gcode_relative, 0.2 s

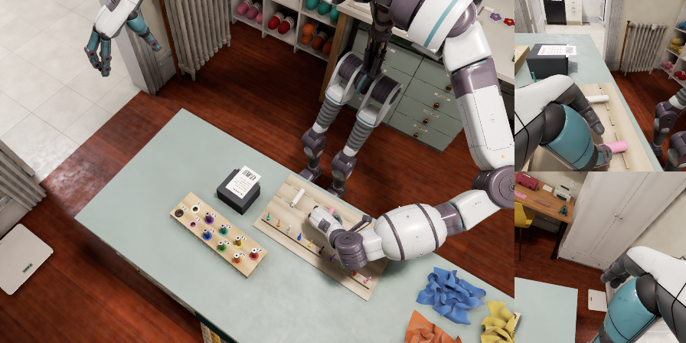R 750 -291 586, -1 0 -100, 98 -20 -1, 119, tips 21 -13 152, 30 130 154, 6 130 155. L 496 266 59, -56 -9 -82, -21 98 4, 9, tips 22 -37 154, 23 -78 155, 9 -55 93. Base. Camera 1027 414 1242, -35 -33 -87, -70 72 1

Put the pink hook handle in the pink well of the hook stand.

T2 G91 G1 X0.0 Y-0.5 Z-7.2 A0.0 B0.0 C0.0 S8.4
